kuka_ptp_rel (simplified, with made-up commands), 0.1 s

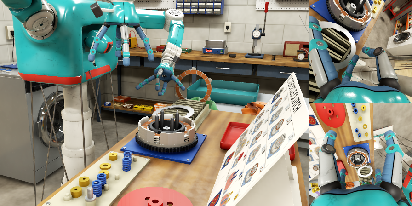R joints 130 92 -124 112 -65 82 93, 382 -405 1150, -1 0 -100, -50 87 1, 126, tips 0 -73 123, 72 0 123, 0 72 123, -72 0 123. L joints 81 48 -98 114 -72 14 -40, 369 -2 973, -3 -80 -60, -14 -59 79, 16, tips 0 15 124, 96 0 109, 0 -15 123, -96 0 108. Torso joints 508. Base. Camera 657 -1074 1242, -26 92 -28, 96 28 2

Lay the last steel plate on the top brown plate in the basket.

R: PTP_REL {A1 -0.43, A2 -0.03, A3 -0.24, A4 0.15, A5 -0.26, A6 -0.61, A7 -0.04}
L: PTP_REL {A1 4.15, A2 -1.51, A3 -9.22, A4 1.70, A5 6.25, A6 -13.58, A7 -4.16}
SET_torso({t1 3.6})
